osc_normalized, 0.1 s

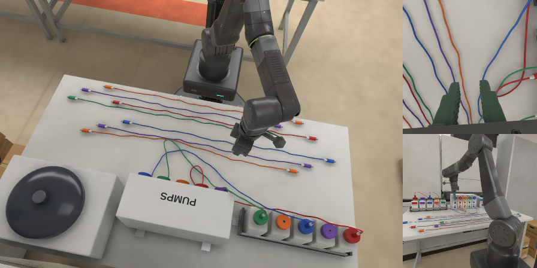R 567 150 164, -1 -8 -100, 98 -20 1, 24. Base. Camera 967 61 972, -46 -4 -89, -20 98 6

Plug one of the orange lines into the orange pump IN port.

[-0.002, -0.159, -0.017, 0.042, -0.026, -0.222, 0.56, 0.000, 0.000, 0.000]
